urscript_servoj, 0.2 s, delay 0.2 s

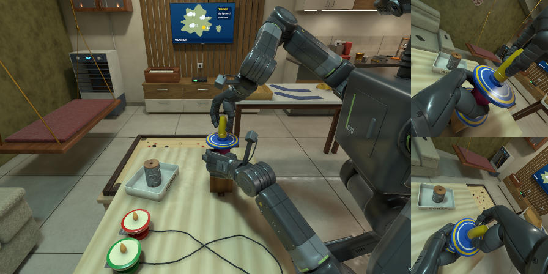R joints 129 9 -112 100 -87 94 -52, 461 -41 248, 0 0 -100, 69 -72 0, 31, tips 14 23 124, 24 69 125, 6 69 125, -10 43 56, -22 42 51. L joints 28 25 -36 116 44 -45 71, 461 -36 141, -2 -93 -37, -100 2 0, 49, tips 16 -14 124, 24 -78 126, 6 -78 126, -11 -43 56, -22 -42 51. Torso joints 267. Base. Camera 422 574 537, 13 -87 -47, -99 -15 0
servoj([2.2466, 0.1626, -1.9541, 1.7380, -1.5149, 1.6432, -0.9099]) # right
rq_move(173) # right
set_thumb([0.014, 0.023, 0.124]) # right
set_index([0.024, 0.069, 0.125]) # right
set_middle([0.006, 0.069, 0.125]) # right
set_ring([-0.010, 0.043, 0.056]) # right
set_little([-0.022, 0.042, 0.051]) # right
servoj([0.4850, 0.4300, -0.6258, 2.0214, 0.7639, -0.7822, 1.2401]) # left
rq_move(125) # left
set_thumb([0.016, -0.014, 0.124]) # left
set_index([0.024, -0.078, 0.126]) # left
set_middle([0.006, -0.078, 0.126]) # left
set_ring([-0.011, -0.043, 0.056]) # left
set_little([-0.022, -0.042, 0.051]) # left
set_torso([0.267])
set_base([0.000, 0.000, 0.0000])

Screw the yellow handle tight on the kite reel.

servoj([2.2184, 0.4815, -1.9048, 1.9966, -1.7743, 1.1854, -1.6950]) # right
rq_move(170) # right
set_index([0.023, 0.071, 0.125]) # right
set_middle([0.007, 0.071, 0.125]) # right
set_ring([-0.010, 0.041, 0.064]) # right
set_little([-0.021, 0.040, 0.058]) # right
servoj([0.4837, 0.4302, -0.6266, 2.0197, 0.7634, -0.7838, 1.2400]) # left
rq_move(165) # left
set_thumb([0.016, -0.035, 0.121]) # left
set_index([0.023, -0.067, 0.123]) # left
set_middle([0.006, -0.066, 0.122]) # left
set_base([0.000, 0.000, -0.0001])
